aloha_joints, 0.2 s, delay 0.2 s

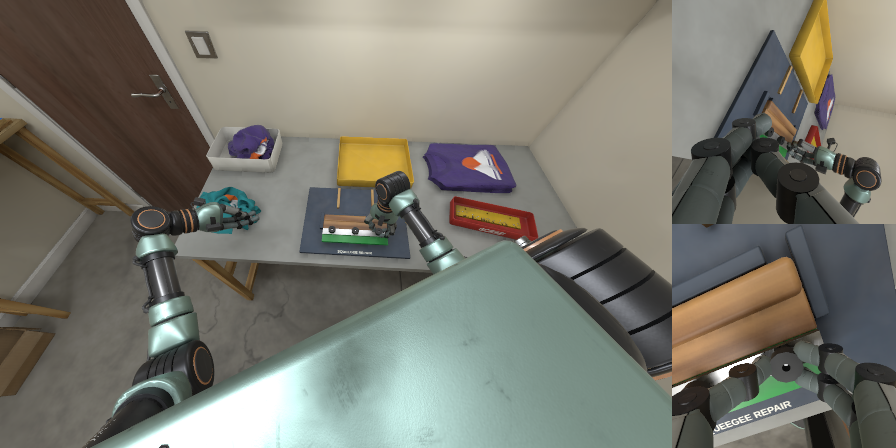R joints 1 21 102 21 -102 142, 422 -342 859, 0 0 -100, -74 -67 0, 15, tips 0 -17 144, 12 16 146, -12 15 146. L joints 22 0 84 58 -88 109, 573 36 1008, 18 -85 -50, 10 -49 87, 0, tips 0 -26 140, 12 -18 154, -12 -18 155. Torso joints 806. Base. Camera 116 -30 1554, 48 -22 -85, -42 -91 0
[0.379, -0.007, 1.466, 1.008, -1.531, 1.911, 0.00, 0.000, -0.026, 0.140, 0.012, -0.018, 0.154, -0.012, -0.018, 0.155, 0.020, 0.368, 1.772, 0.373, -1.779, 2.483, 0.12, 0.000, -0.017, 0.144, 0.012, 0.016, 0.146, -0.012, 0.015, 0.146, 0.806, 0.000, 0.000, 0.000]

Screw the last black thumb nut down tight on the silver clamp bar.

[0.379, -0.006, 1.466, 1.008, -1.531, 1.911, 0.00, 0.000, -0.032, 0.135, 0.012, -0.014, 0.154, -0.012, -0.014, 0.154, 0.023, 0.368, 1.768, 0.373, -1.778, 2.944, 0.18, 0.000, -0.021, 0.144, 0.012, 0.020, 0.146, -0.012, 0.020, 0.146, 0.806, 0.000, 0.000, 0.000]
